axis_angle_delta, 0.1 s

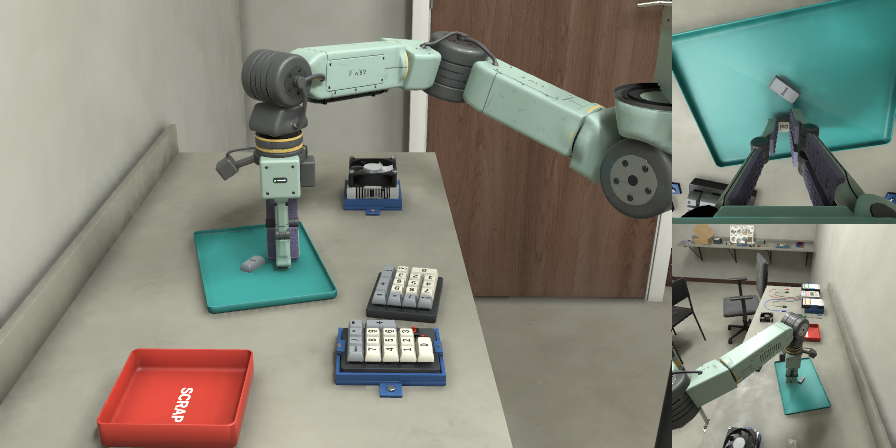R 726 87 28, 0 0 -100, 24 -97 0, 14. Base. Camera 467 1071 498, 17 -91 -39, -98 -18 -1

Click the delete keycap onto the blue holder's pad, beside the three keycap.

position: -0.1 0.0 1.3; rotation: -0.01 0.00 1.00 0.2; gripper: 1.0
base: 0.0 0.0 0.0
